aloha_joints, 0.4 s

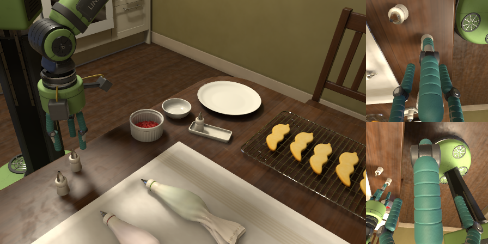R joints 109 11 -87 79 -73 100 -111, 477 2 295, 0 0 -100, 0 -100 0, 102. L joints -50 131 25 117 101 -51 25, 410 283 84, 0 0 -100, -43 -90 0, 45. Torso joints 662. Camera 975 458 551, -80 10 -59, 8 100 6
[-0.874, 2.285, 0.442, 2.048, 1.762, -0.895, 0.429, 0.44, 1.897, 0.196, -1.516, 1.373, -1.277, 1.744, -1.930, 1.00, 0.662]

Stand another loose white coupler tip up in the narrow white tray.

[-1.013, 2.326, 0.429, 2.007, 1.668, -0.784, 0.487, 0.44, 1.897, 0.196, -1.516, 1.374, -1.277, 1.744, -1.929, 1.00, 0.662]
